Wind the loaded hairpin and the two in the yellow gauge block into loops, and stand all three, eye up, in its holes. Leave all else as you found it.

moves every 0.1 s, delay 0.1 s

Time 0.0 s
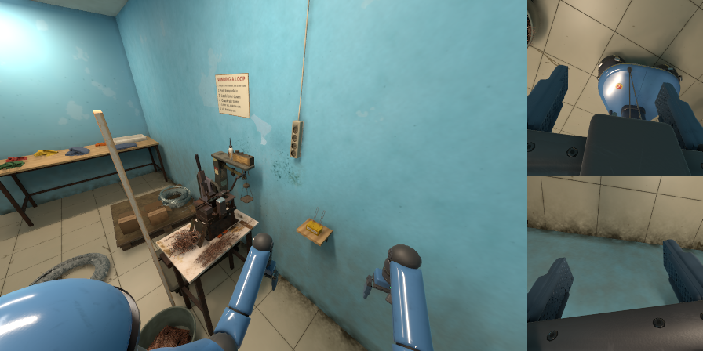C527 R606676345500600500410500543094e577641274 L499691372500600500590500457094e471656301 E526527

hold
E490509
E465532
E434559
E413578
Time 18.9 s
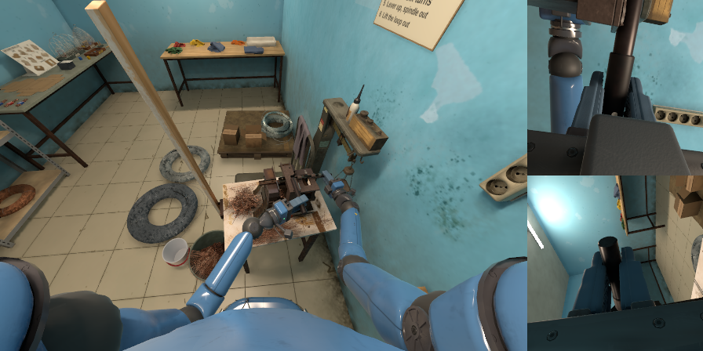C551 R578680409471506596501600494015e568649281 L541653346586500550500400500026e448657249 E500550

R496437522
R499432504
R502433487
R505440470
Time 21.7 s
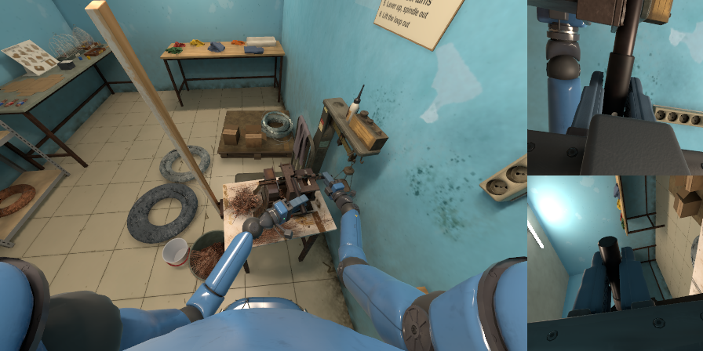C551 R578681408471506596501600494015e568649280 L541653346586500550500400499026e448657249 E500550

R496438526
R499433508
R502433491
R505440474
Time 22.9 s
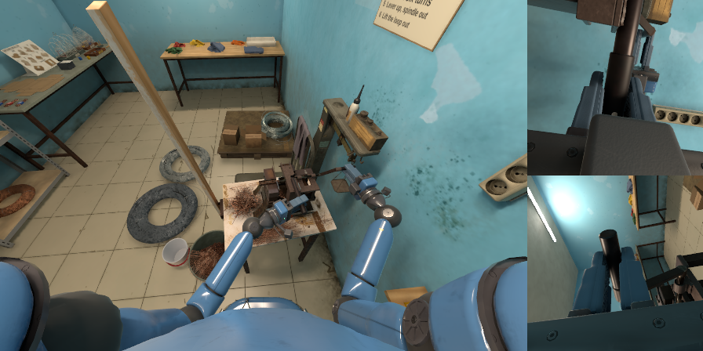C550 R585639374471502596501600498015e560656256 L541653347586500550500400500026e449657249 E500550

R503570481
R500574501
R497572518
R494563535
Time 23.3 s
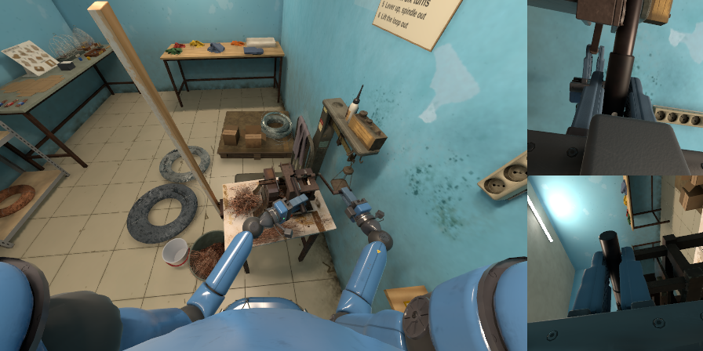C550 R586666367471503596501600497015e555657247 L541653348586500551500400499026e449657250 E500550

R492552546
R490536556
R489523562
R489504565
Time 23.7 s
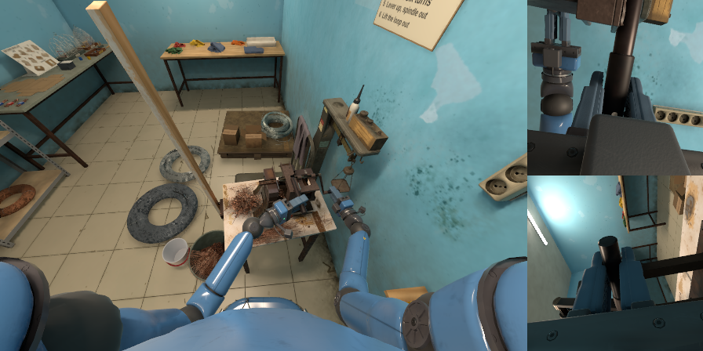C550 R582685386471504596501600496015e562655261 L541653347586500551500400499026e449657249 E500550

R489487565
R490468559
R492453549
R494441533
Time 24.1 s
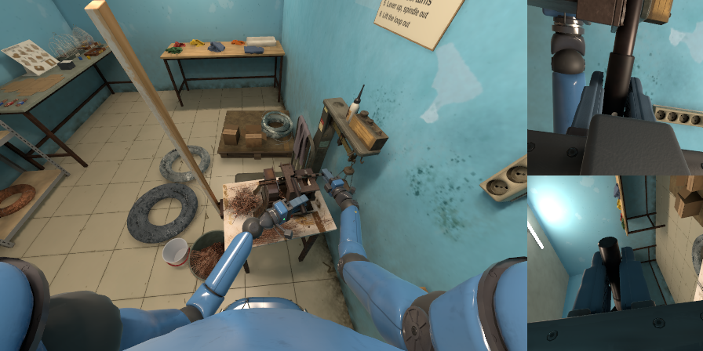C551 R578678411471506596501600494015e568648282 L541653346587500550500400499026e448657248 E500550

R497435516
R500433498
R503436481
R506444466
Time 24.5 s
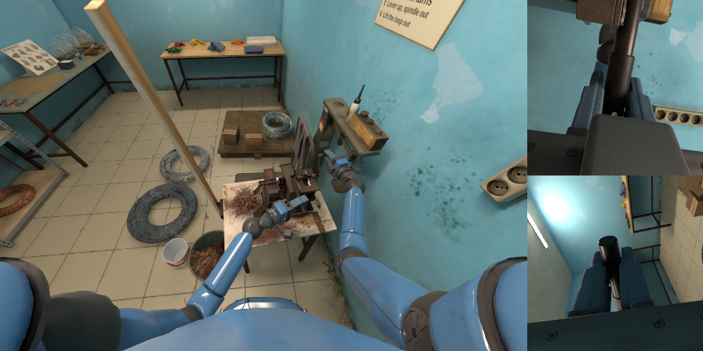C551 R577651416471505595501600495015e568647285 L541653346587500550500400500026e448657248 E500550

R508453454
R509469444
R510483438
R510501441
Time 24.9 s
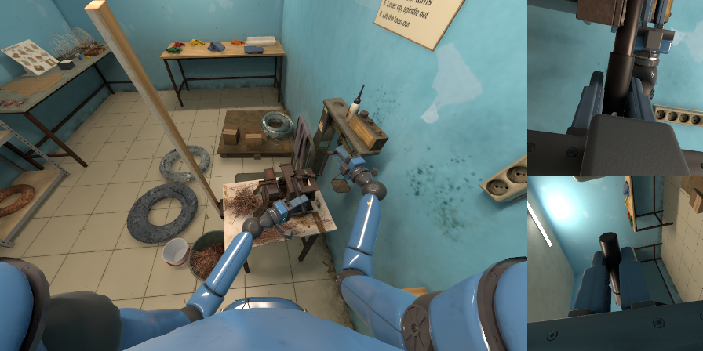C551 R581634396471505596501600495015e566652272 L541653346587500550500400500026e449657248 E500550

R508514449
R505515468
hold
hold
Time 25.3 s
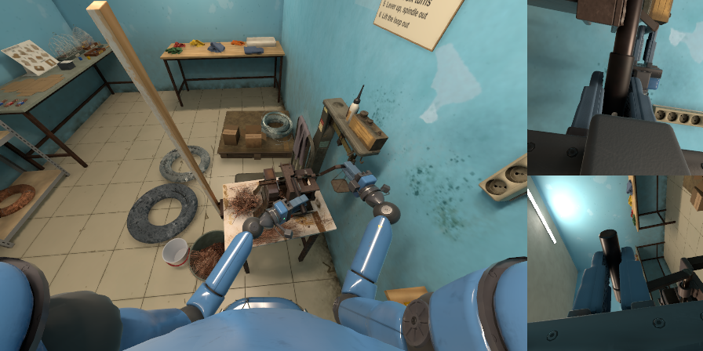C550 R584636379471503596501600497015e561656257 L541653347586500550500400500026e449657249 E500550

hold
R502519484
R505534470
R505553469
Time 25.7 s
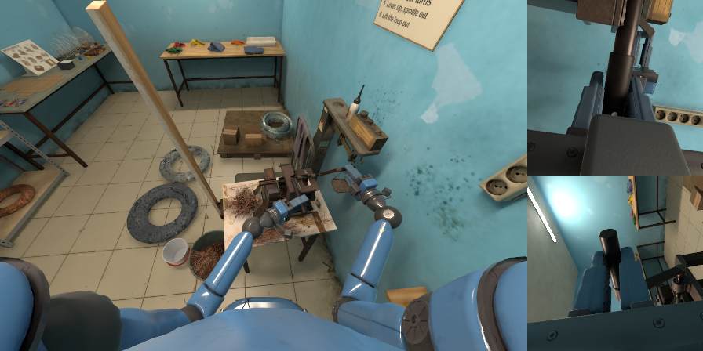C550 R585639374471502596501600498015e560656255 L541653347586500550500400500026e449657249 E500550

R503566479
R500575497
R497574515
R495565532
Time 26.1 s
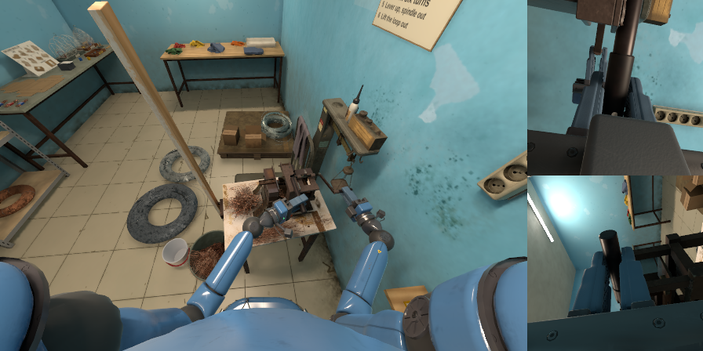C550 R586664367471503596501600497015e554657247 L541653348586500551500400499026e449657250 E500550

R492554544
R490540555
R489526562
R489508565
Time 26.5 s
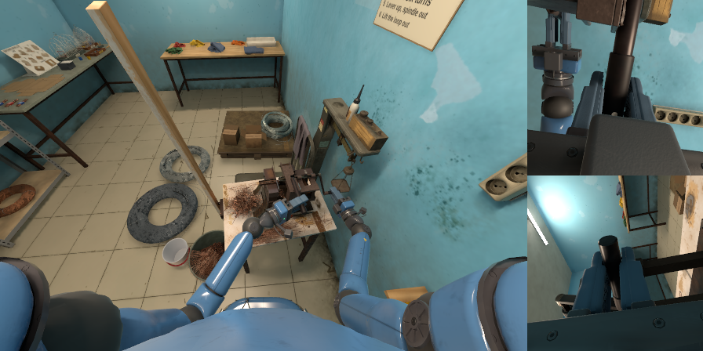C550 R583684385471504596501600496015e562656260 L541653347586500551500400499026e449657249 E500550

R489491565
R490472560
R491457551
R494444536
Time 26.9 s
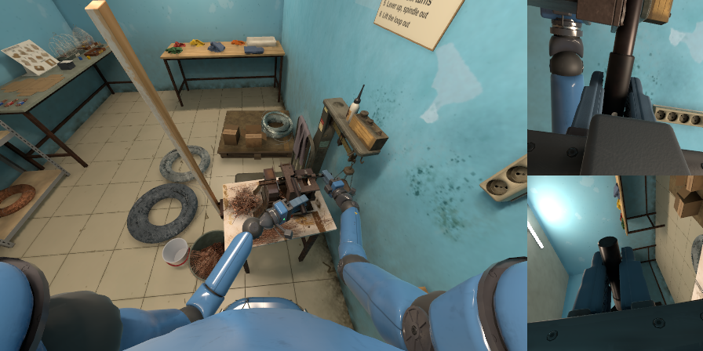C551 R578679410471506596501600494015e568648281 L541653346587500550500400499026e448657248 E500550

R497436521
R499432502
R502434485
R505443469
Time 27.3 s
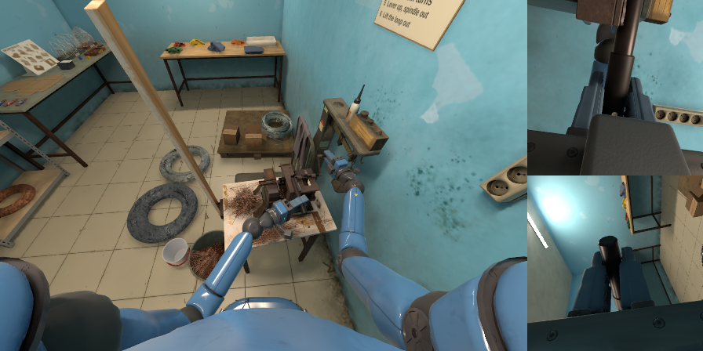C551 R577653416471505595501600495015e568647285 L541653346587500550500400499026e448657248 E500550

R508451456
R509466445
R510479439
R510498437
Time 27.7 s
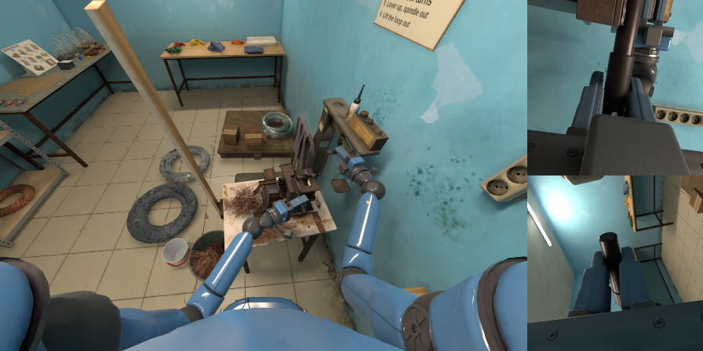C551 R580635397471505596501600495015e566652273 L541653346587500550500400500026e449657248 E500550

R510515438
R509534444
R507550454
R505564471
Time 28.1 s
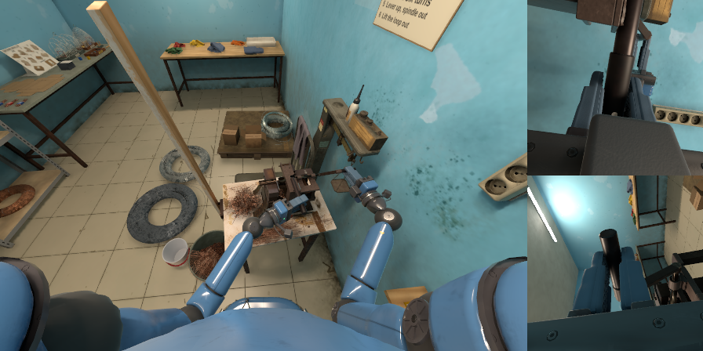C550 R585641372471502596501600498015e559657254 L541653347586500550500400500026e449657250 E500550

R502570489
R499570507
R496565523
R493556538
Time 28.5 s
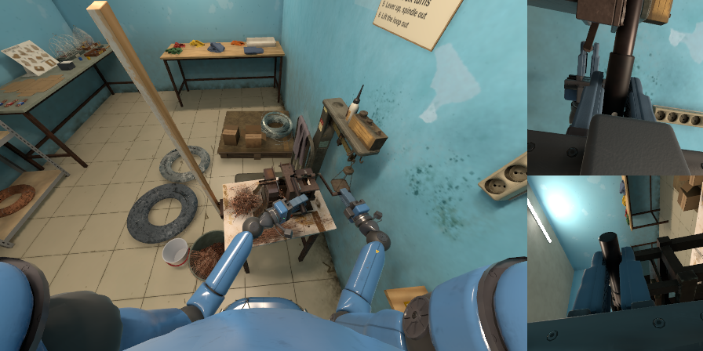C550 R586669368471504596501600497015e555657247 L541653347586500551500400499026e449657250 E500550

R491546548
R490529556
R489515561
R489496561
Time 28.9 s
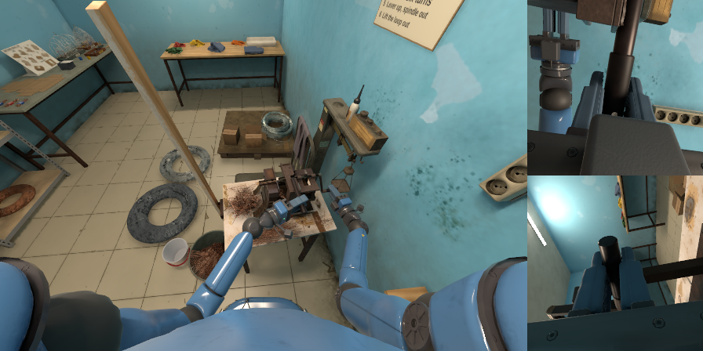C550 R582685389471504596501600496015e563655264 L541653347586500550500400500026e448657249 E500550

R490481558
R492464551
R494451540
R496441524
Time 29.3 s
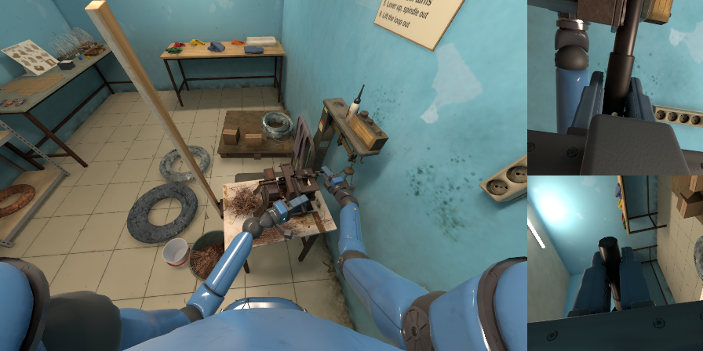C551 R577675413471505596501600495015e569647284 L541653346586500550500400500026e448657248 E500550

R499437509
R502436491
R504439476
R507450461
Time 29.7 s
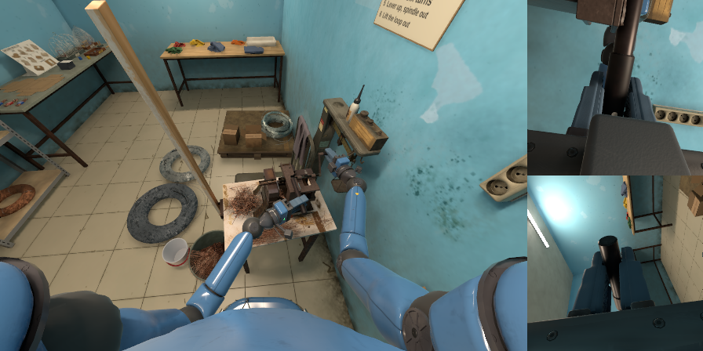C551 R577648415471505596501600495015e568647285 L541653346587500550500400500026e449657248 E500550

R509460450
R510476442
R510490440
R508503451
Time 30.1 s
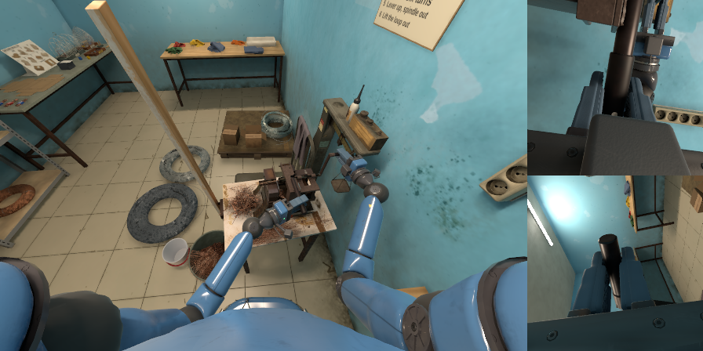C550 R581634393471505596501600495015e565653270 L541653346587500550500400500026e449657249 E500550

R506510466
R503508482
hold
hold
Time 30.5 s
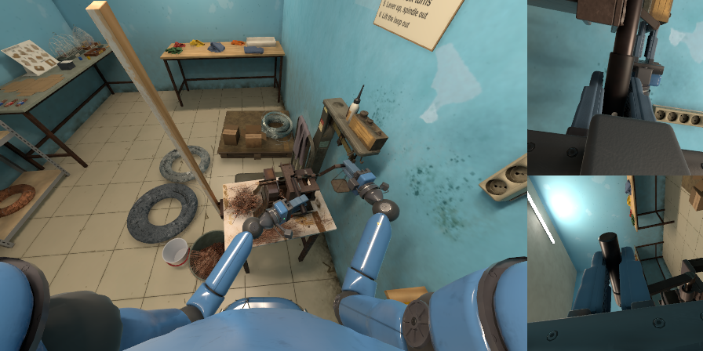C550 R583636381471504596501600496015e562656259 L541653347586500550500400500026e449657249 E500550

hold
L499491501494500499500
L499479503488501498500
L498464508482501497500
L497457513478500496500
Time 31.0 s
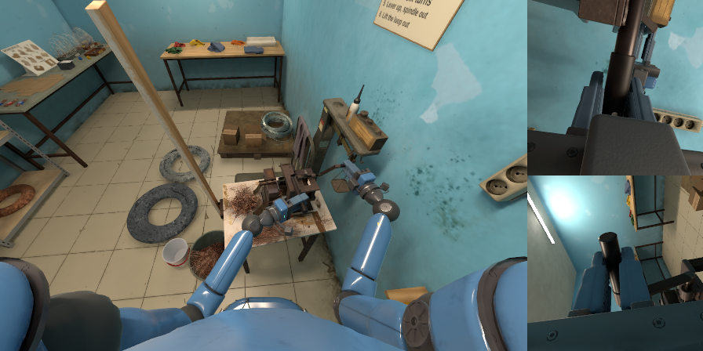C550 R583636381471504596501600496015e561656258 L541649347587503550499400509026e449657250 E500550

L496454519476499495500
L495454524474499495500
L494455530473499495500
L494458535473499495500
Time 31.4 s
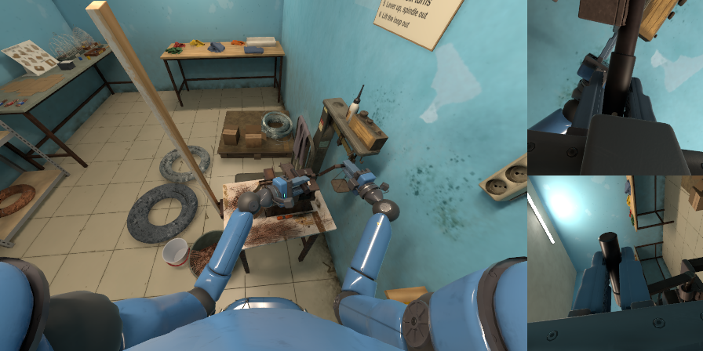C550 R583636381471504596501600496015e561656259 L539630354587515546493410544026e455655263 E500550

L493463539474500495500
L493467542474500495500
L492472546473500496500
L492477548473500496500
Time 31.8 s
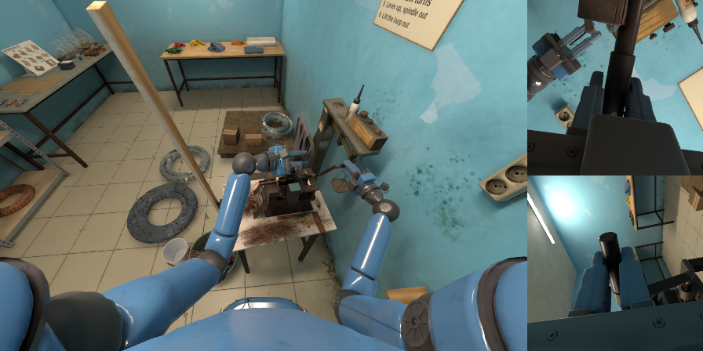C550 R583636381471504596501600496015e562656259 L537614370589526538486436576026e462645288 E500550

L492483550473500496500
L492488551473499496500
L492494549475499496500
R500502501 L493499545478499496500
